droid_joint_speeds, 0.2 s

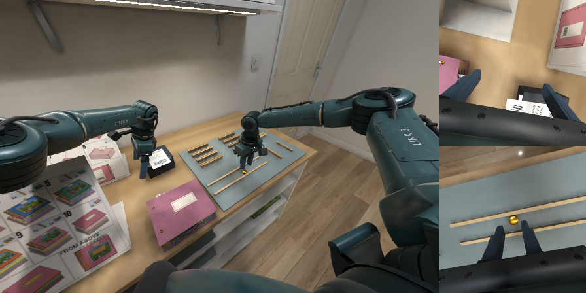R joints 102 47 -121 89 99 -69 -159, 504 -293 62, 0 -1 -100, -29 96 -1, 30. L joints 99 -2 -124 41 -71 93 142, 585 120 120, -9 36 -93, 97 25 0, 108. Torso joints 368. Base. Camera 111 -30 510, 75 -27 -61, -34 -94 0

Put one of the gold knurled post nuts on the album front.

[0.01, 0.02, 0.00, 0.01, 0.00, -0.01, -0.01, 0.73, 0.00, 0.00, 0.00, 0.00, 0.00, 0.00, 0.00, 0.02, 0.000, 0.000, 0.000, 0.00]
